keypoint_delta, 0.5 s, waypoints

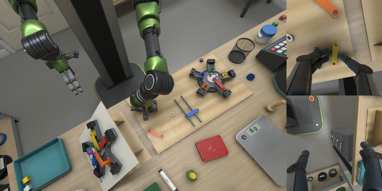R -363 594 361, 15 96 -25, 47 -29 -83, 126, tips 0 -75 146, 12 74 147, -12 74 147. L -46 670 241, 5 100 1, -99 5 -11, 25, tips 0 21 146, 12 -20 146, -12 -20 147. Base. Camera 697, -7 90 42, 100 8 0

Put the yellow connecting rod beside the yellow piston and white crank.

R500500500500500500500500500i500500500m500500500 L500500500514500502485501499t500492500i500508500m500508500 B500500500
